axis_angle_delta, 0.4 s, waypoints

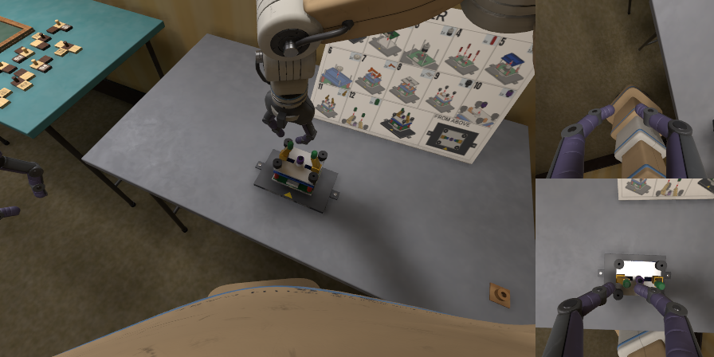R 444 -83 177, 20 -11 -97, -50 -87 -1, 26, tips 0 -22 146, 0 21 146. L 308 399 218, 0 0 -100, 68 -73 0, 29, tips 0 23 146, 0 -22 146. Base. Head -5 60. Camera 87 -3 619, 50 -4 -87, -8 -100 0

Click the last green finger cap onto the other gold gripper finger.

right position: 0.0 -0.5 0.1; rotation: 0.49 0.87 -0.01 13.1; gripper: 2.6; thumb: 0.0 0.0 0.0; index: 0.0 0.0 0.0
left position: 0.1 -0.1 0.0; rotation: 0.37 0.92 -0.09 0.1; gripper: 2.9; thumb: 0.0 0.0 0.0; index: 0.0 0.0 0.0
base: 0.0 0.0 0.0
